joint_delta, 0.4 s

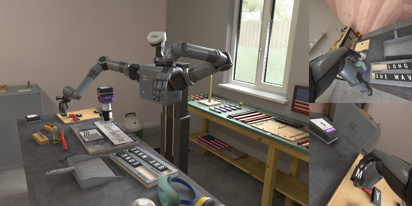R joints 76 92 -112 96 62 -68 127, 493 -619 48, 0 -2 -100, -8 -100 2, 42, tips 16 17 123, 26 76 125, 6 76 124, -13 40 61. L joints 69 133 -52 115 -77 70 -145, 428 412 374, 0 1 -100, -90 -43 -1, 96, tips 17 13 122, 29 -106 123, 6 -107 125, -18 -107 121. Torso joints 719. Base. Camera 1280 1308 674, -65 -72 -27, -74 67 1

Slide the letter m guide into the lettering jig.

R585498533561537378496485t501513498i499493499m500493499r500501497 L498497500499498499501500 B500500500
